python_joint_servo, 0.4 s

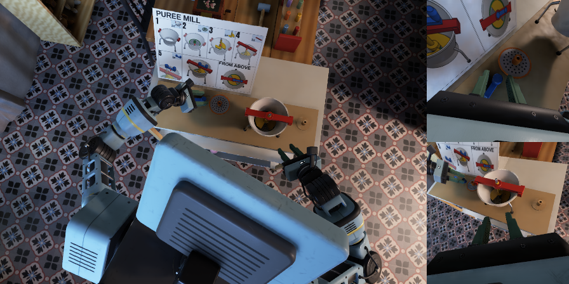R joints 64 49 -36 131 -122 75 17, 483 -160 194, 51 48 -71, 69 -73 0, 34. L joints 59 41 -40 91 -111 53 -25, 600 212 34, 47 -54 -70, -76 -65 0, 38. Torso joints 422. Base. Camera 265 27 1073, 17 7 -98, 38 -93 0
right.servo_j([1.112, 0.856, -0.621, 2.291, -2.122, 1.307, 0.305])
right.gripper.move(0.034)
left.servo_j([1.024, 0.723, -0.690, 1.596, -1.937, 0.917, -0.435])
left.gripper.move(0.038)
torso.move(0.422)
base.move(0.000, 0.000, 0.000)

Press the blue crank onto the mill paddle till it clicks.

left.servo_j([1.027, 0.714, -0.694, 1.588, -1.943, 0.914, -0.435])
left.gripper.move(0.000)
